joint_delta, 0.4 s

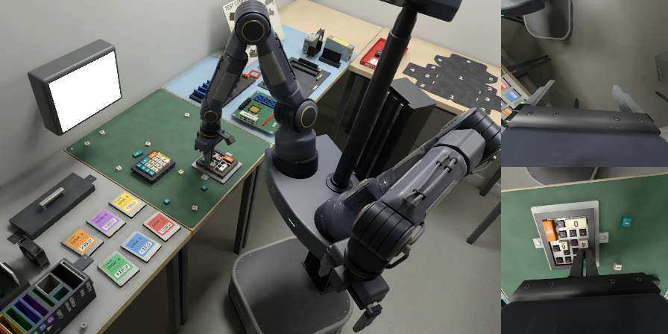R joints -13 30 -41 131 2 18 33, 311 -304 49, 0 0 -100, 84 54 0, 5. L joints 16 -5 -3 92 -19 87 -19, 326 413 357, 0 0 -100, 0 100 0, 110. Torso joints 550. Base. Camera 707 623 1054, -37 -60 -71, -90 42 11

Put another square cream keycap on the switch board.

R452488469460502563540525 L500500500498500502500500 B500500500
